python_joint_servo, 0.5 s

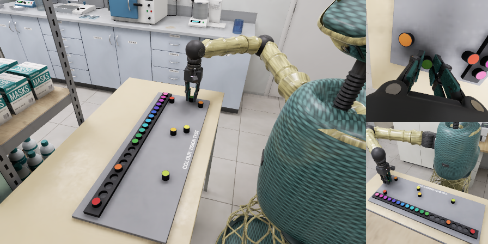R joints 107 71 86 128 102 96 -37, 556 -320 904, 0 0 -100, 100 7 0, 23. Torso joints 472. Camera 315 646 1486, 22 -77 -60, -95 -31 4
arm.servo_j([1.868, 1.237, 1.497, 2.226, 1.775, 1.674, -0.644])
arm.gripper.move(0.023)
torso.move(0.472)

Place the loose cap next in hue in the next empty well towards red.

arm.servo_j([1.890, 1.227, 1.506, 2.218, 1.799, 1.691, -0.639])
arm.gripper.move(0.000)
